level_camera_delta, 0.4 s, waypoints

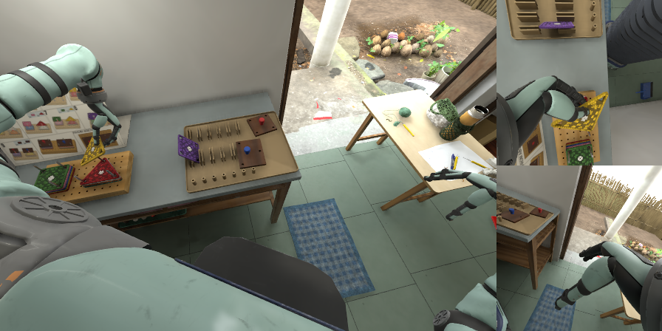R 450 443 176, -42 91 0, 0 0 100, 81, tips 13 -10 103, 18 89 104, 3 90 105. L -445 427 348, -41 48 -78, -44 -85 -29, 2, tips 13 -32 104, 18 -46 105, 4 -47 105. Base. Head 20 54. Camera 618, -2 85 52, 100 3 0

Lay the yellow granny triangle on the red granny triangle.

R500500500500500500500t500500500i500500500 L448545494477485532498t501491497i499506498m500503498 B500500500
